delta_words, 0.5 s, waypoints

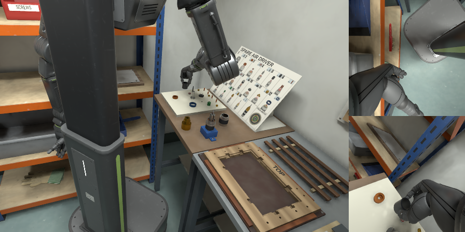R 104 483 1055, 0 100 0, -62 0 78, 13, tips 13 22 104, 13 58 105, 6 37 54, -8 34 49, -18 33 44. L -480 750 745, -36 58 -73, -12 -81 -58, 81, tips 13 10 103, 18 -89 104, 3 -90 105, -11 -90 102, -24 -88 86. Base. Camera 1375, 5 55 83, 100 -9 0

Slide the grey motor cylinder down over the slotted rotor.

R right 36 up 54 near 112 tipnear 1 ccw 15 tipleft 1 close 13t502516495i502484495m500501498r500501499l500501499 L right 0 tipaway 0t500500500i500500500m500500500l500500500 B500500500
